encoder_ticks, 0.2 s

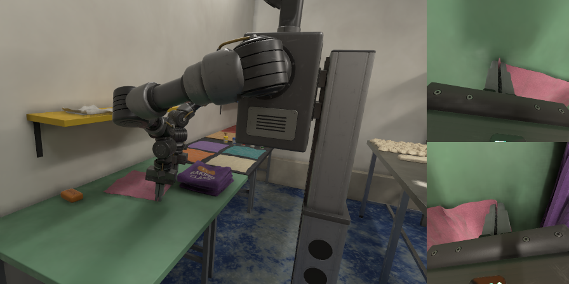R joints 82 23 -123 84 -51 -6 49, 542 -227 14, 6 1 -100, -98 -21 -6, 2. L joints 74 -3 -110 79 -69 -18 100, 474 7 13, 10 3 -99, 95 30 11, 3. Torso joints 778. Base. Camera -41 779 467, 35 -91 -23, -93 -37 6
2986,2313,645,2998,1469,1982,2604,2,2888,2018,793,2949,1266,1838,3184,3,778,0,0,2048

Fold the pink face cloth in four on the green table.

3009,2328,655,3023,1454,2005,2593,0,2905,2045,816,2985,1263,1862,3173,3,778,0,0,2048
